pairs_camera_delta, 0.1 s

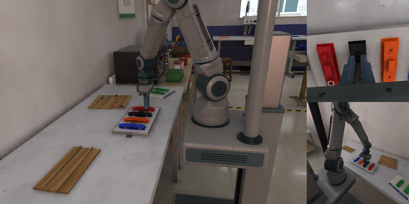R -33 21 1157, 3 93 36, -21 36 -91, 9. Base. Camera 499, -3 -93 -36

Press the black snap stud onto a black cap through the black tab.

position x=+1 y=+17 z=+6 rotation rx=+0.1 ry=-0.2 rz=+0.3 grip=-9 | base forward=+0 left=+0 turn_left=+0.0
